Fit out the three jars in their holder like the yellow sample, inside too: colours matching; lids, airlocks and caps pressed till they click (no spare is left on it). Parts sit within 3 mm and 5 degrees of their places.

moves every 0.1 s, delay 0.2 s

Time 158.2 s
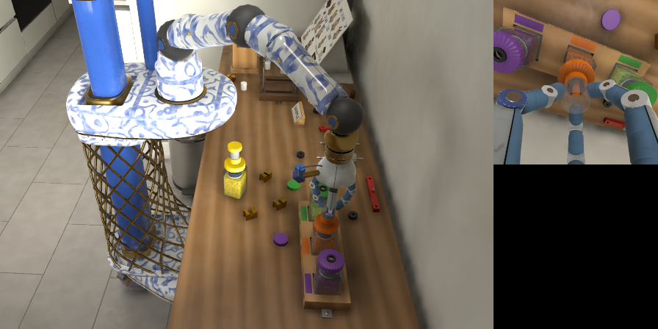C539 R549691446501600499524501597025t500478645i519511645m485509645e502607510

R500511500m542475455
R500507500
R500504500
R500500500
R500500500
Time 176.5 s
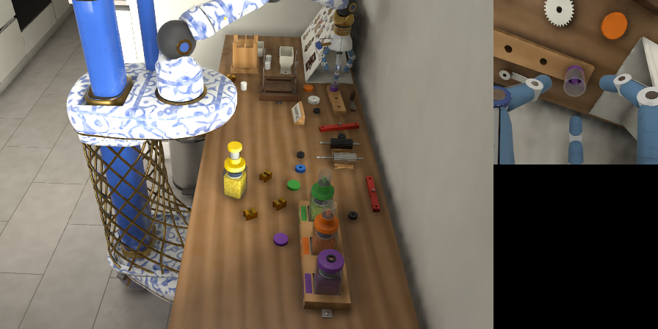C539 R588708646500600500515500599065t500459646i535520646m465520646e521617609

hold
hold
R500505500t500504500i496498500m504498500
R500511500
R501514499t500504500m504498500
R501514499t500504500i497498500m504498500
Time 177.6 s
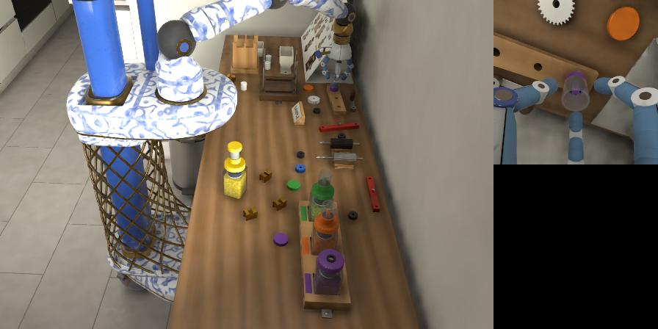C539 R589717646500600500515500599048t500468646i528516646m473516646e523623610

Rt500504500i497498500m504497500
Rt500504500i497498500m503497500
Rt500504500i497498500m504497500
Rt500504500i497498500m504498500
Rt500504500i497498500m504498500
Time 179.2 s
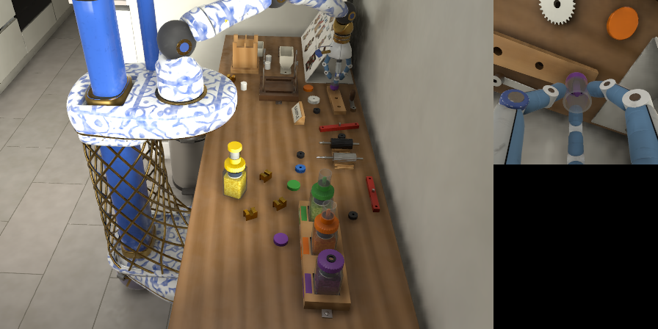C539 R589715646500600500515500599027t500479646i521512646m482510646e522622610

R499464500
R499474500
R500486500
hold
hold
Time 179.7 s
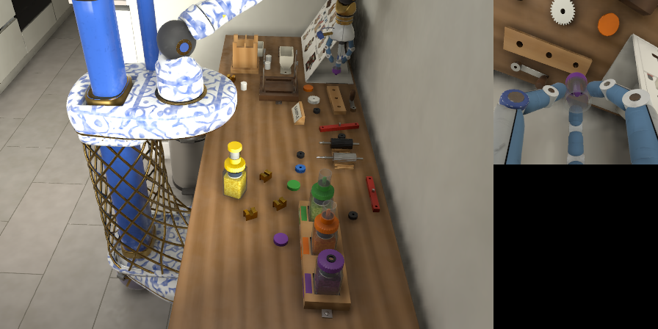C539 R588697646500600500515500599027t500479646i521512646m482510646e520612608

hold
B499498500
B497491500
B493482500
Ri484492492 B489473500
B486465500
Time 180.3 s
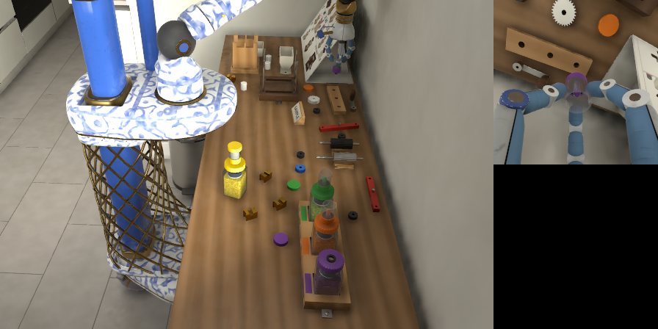C539 R588698644500600500515500599027t500479646i521512646m482510646e518612604

B484459500
B482454500
B481451500
B480451500
B481453500
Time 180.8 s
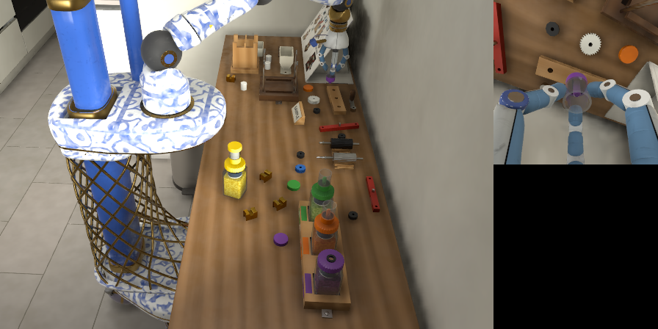C539 R579697626500600500515500599027t500479646i520512646m482510646e510612588

B482456500
B485460500
B487467500
B490475501
B494485500
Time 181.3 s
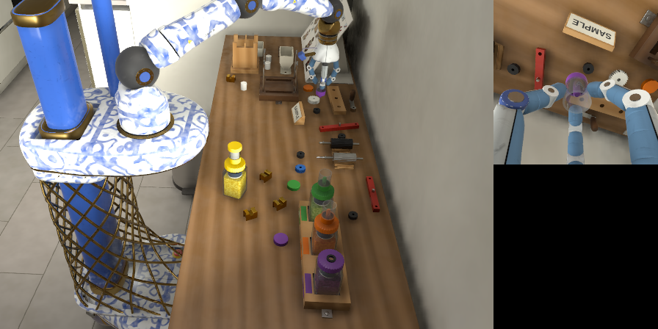C539 R566697599500600500515500599027t500479646i520512646m482510646e497612560

B498494500
hold
Rt500510496i485491493m516493492
hold
hold
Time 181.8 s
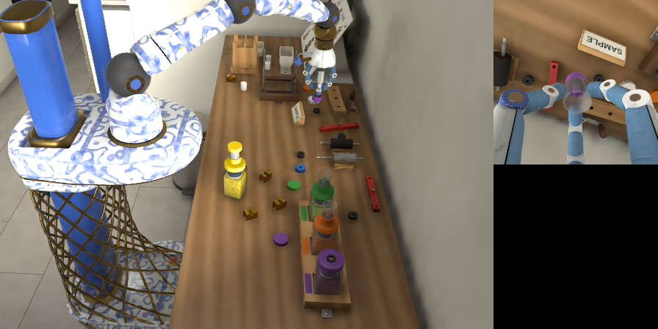C539 R564697595500600500515500599027t500479646i520512646m482510646e495612557

hold
R499497489
R498494477
R497490464
R497487454
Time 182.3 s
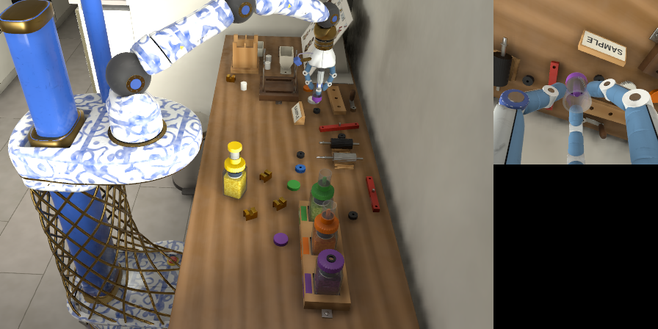C539 R564697593500600500515500599027t500479646i521511646m483510646e495610556

R496485449i484493493m514492493
R496485447
R496486448
R496486448
R496486448
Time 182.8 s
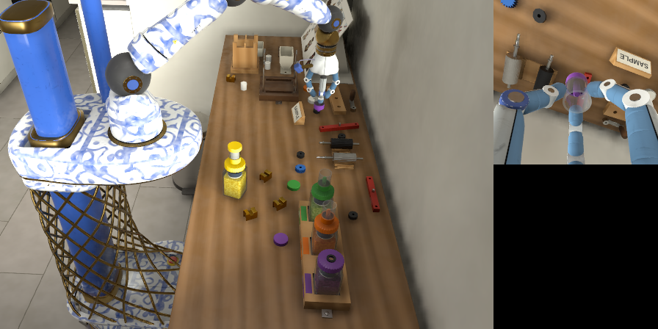C539 R561690569501600500515499599027t500479646i520512646m482510646e491594542

R496486448
R496486448
R496486448
R496486448
R496486448
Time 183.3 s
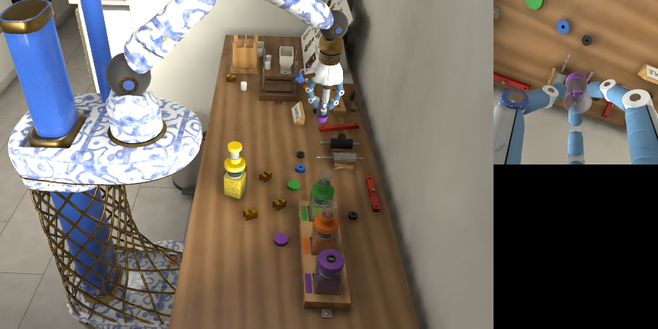C539 R558683541501600500515500599027t500479646i520512646m482510646e486584528

R496486448
R496486448e493493483
R495486448
R496486449
R496486448i485491493
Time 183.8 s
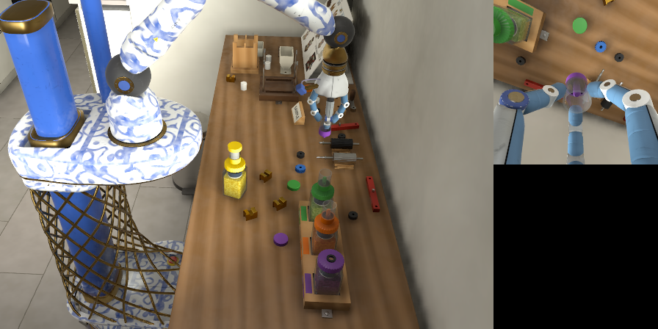C539 R556675512500600500515500599027t500479646i520512646m482510646e482578516

R496487448
R496490448
R496494447
R496497446
R496498446
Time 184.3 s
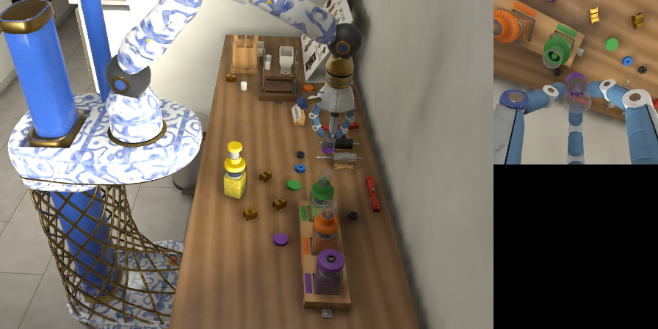C539 R553668484500600500515500599027t500479646i521511646m482510646e479577505

R496499447
R496500447
R496502446
R495505447
R496511449
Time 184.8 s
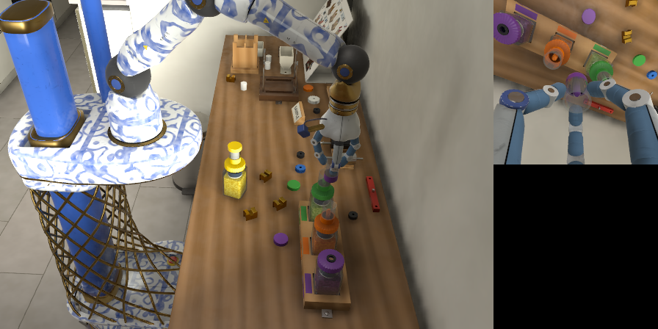C539 R550668455500600501515500599027t500479646i521511646m482510646e481583492

R496518450
R496523452
R497526457
R498525470
R499521483
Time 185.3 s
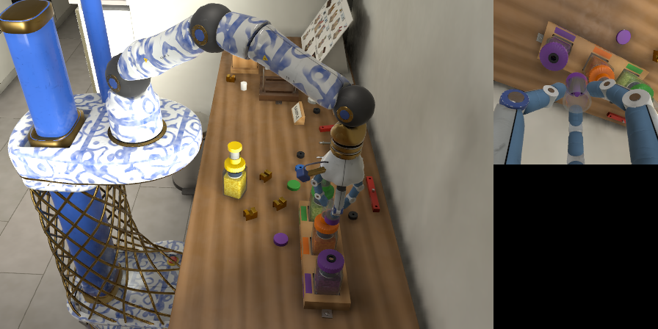C539 R547675427500600501515499599027t500479646i521511646m482510646e484596476

R499511494
hold
R500499500
hold
R501501500i484492492
